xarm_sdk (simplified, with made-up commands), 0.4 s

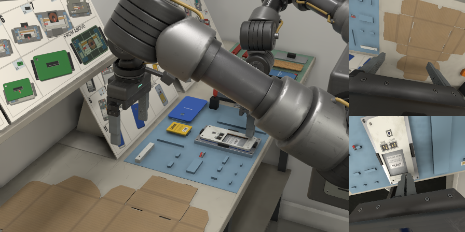R 373 -246 45, 0 1 -100, 1 -100 -1, 2. L 537 146 215, 0 0 -100, 0 100 0, 110. Base. Camera 17 1048 823, 36 -79 -49, -90 -43 4
right.set_servo_cartesian([372.7, -245.5, 45.2, -179.6, -0.3, 0.7])
right.set_gripper_position(19)
left.set_servo_cartesian([537.2, 146.3, 214.9, -180.0, 0.0, 180.0])
left.set_gripper_position(850)
base.move(0.0, 0.0, 0.0)

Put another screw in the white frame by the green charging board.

right.set_servo_cartesian([356.1, -260.1, 41.4, -180.0, -0.1, 1.2])
right.set_gripper_position(0)
left.set_servo_cartesian([537.5, 146.6, 214.8, -180.0, 0.0, 180.0])
